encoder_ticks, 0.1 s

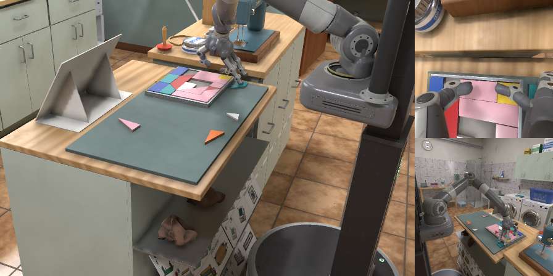R joints -34 59 -62 110 63 38 100, 627 -200 57, 25 -31 -92, -97 -12 -22, 43, tips 0 -34 158, 30 120 161, 0 32 160, -30 126 155. Torso joints 780. Base. Camera -215 1496 756, 40 -78 -48, -88 -48 5
1662,2725,1345,3301,2765,2485,3180,43,0,-34,158,30,120,161,0,32,160,-30,126,155,780,0,0,2048

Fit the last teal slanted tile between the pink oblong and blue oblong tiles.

1671,2733,1357,3294,2780,2476,3176,43,0,-34,158,30,124,157,0,32,160,-30,124,157,780,0,0,2048
